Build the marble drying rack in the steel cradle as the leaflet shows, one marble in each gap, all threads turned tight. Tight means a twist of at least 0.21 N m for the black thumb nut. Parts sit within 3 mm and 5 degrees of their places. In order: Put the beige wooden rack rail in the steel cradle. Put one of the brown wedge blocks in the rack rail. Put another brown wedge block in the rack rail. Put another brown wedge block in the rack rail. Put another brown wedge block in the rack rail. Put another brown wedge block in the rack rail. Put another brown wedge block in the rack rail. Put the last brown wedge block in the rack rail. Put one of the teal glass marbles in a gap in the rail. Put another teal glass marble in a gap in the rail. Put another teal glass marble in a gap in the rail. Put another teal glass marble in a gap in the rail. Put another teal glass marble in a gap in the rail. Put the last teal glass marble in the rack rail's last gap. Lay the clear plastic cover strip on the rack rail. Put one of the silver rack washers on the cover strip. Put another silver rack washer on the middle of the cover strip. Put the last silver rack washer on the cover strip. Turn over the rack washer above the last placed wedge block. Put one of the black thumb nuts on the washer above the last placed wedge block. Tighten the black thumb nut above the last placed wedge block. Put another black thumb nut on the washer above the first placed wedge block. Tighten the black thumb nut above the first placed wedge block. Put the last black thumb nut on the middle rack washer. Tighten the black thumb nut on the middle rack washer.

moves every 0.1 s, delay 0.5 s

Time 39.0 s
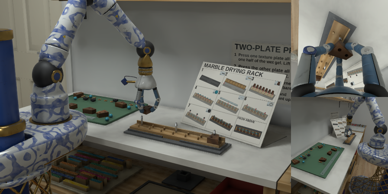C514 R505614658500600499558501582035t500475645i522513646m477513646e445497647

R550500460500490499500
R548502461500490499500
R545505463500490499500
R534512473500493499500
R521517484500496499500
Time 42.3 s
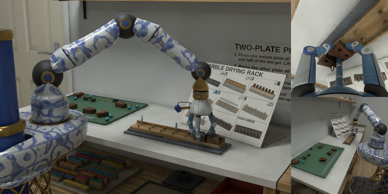C514 R552629620501600499532501595038t500474646i523514646m476514646e482525630

Rm496502500
hold
hold
R501497500m496501501
R501487500
R498477502e493489504
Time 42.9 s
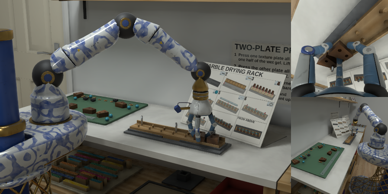C514 R552629620501600499532501595043t500471646i526516646m474515645e482525630

R487472511500498500500t500499500i502500500m501500500
R475472524500496500500t500498501
R462482535500493501500t500498501
R454493543500491501500t500498501
R452499546500491501500
R451500546500491502500t500499500
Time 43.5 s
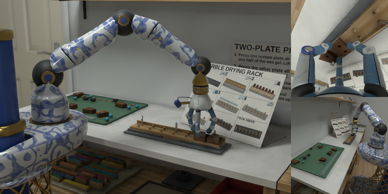C514 R548620623502600499530500595046t500471646i526516646m471516646e478520632

R451500546499491502500
R451500546500491501500e469485518
R450500546500491501500e470486516
R451500545500491501500e472489513
R452500545500491501500
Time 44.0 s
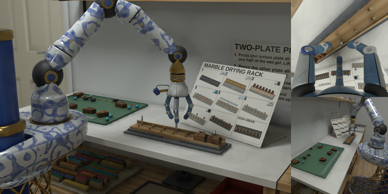C514 R527616643502600500517500599048t500468647i527516647m472516646e461505640

R452500545500491501500
R452499545500491501500
R452499545500491501500
R452500545500491501500
R452501545501491501500
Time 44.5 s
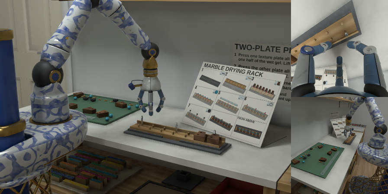C514 R497617671501600499498501600048t500468647i527516647m472516646e444497648

R453503545501491501500
R453507544500491501500
R454515542500492501500
R459521539501493501500
R469521530501494501500e489515524
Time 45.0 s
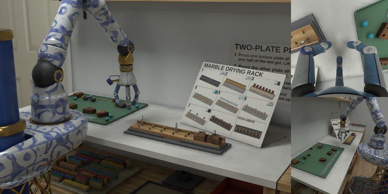C514 R474617693501600500483501599048t500468647i527516647m472516646e432496654

R478516521501496500500e491512518
R489508510501498500500e497506508
R497503503e500501502
hold
hold
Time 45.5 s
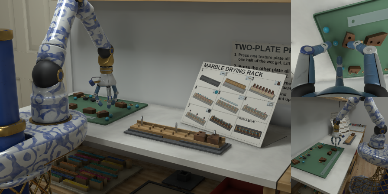C514 R451625714500600499469501595048t500468647i527516647m472516646e424502667

R501508500
R502515501
R502518502
R501515501
R500508500
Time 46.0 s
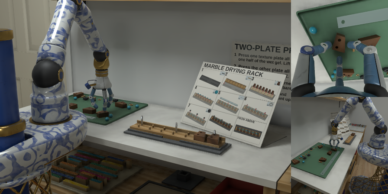C514 R448627717500600500468500595048t500468647i527516647m472516646e423503669

hold
hold
hold
Rt500503500i498499500m502499500
Rt500509500i493496500m507496500
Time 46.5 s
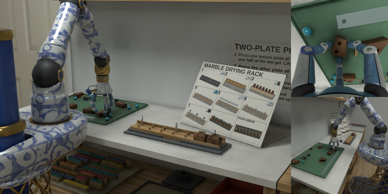C514 R449635718500600500467500595048t500468647i527516647m472516646e425508673

Rt500512500i490494500m510494500
Rt500511500i490494500m510494500
Rt500502498i497498498m501499499
R500501500t500506496i492494495m506497496
Rt500510494i487491492m511494493
Rt500507497i491493495m507496496
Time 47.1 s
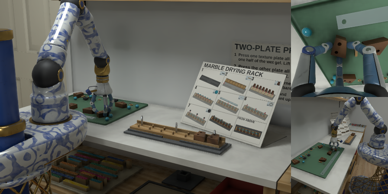C514 R449634718500600500468500595037t500474648i523514648m477513647e425508673

R500498500m506497498
R500488500i492492496m504498499
R501475499
R507461493500505500500
R514455486500511500500
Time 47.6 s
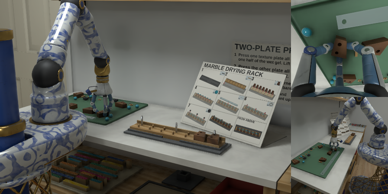C514 R449635718500600500467500595034t500475646i522514646m479512645e425508673

R524465477500519500500t500509497i491490496m507497498
R532481469499527500500t500510496i489489495m508496497
R536493466499530500500i489489494m508496497
R537498465499530500500i488489494
R536500464499530500500t500509497i490490495m505497498
